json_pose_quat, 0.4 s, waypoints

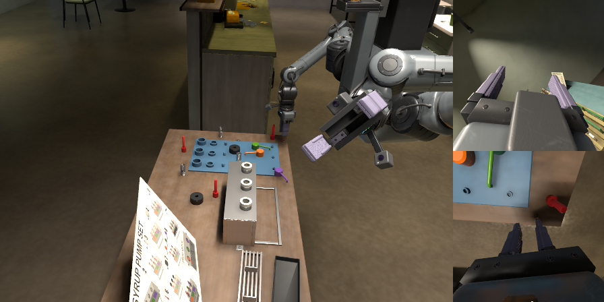R 121 -533 854, 0 0 -100, 5 -100 0, 30. L 434 584 1490, 64 73 22, 55 -25 -80, 94. Base. Camera 671 1030 1748, -14 -84 -53, -99 15 3
{"right": {"position": [0.121, -0.533, 0.854], "rotation": [0.000, -1.000, -0.025, 0.001], "gripper": 0.030}, "left": {"position": [0.434, 0.584, 1.490], "rotation": [0.613, -0.624, 0.031, -0.484], "gripper": 0.094}, "base": [0.000, 0.000, 0.000]}

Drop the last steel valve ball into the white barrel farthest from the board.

{"right": {"position": [0.109, -0.551, 0.827], "rotation": [-0.001, -1.000, -0.025, 0.000]}, "left": {"position": [0.434, 0.585, 1.490]}}
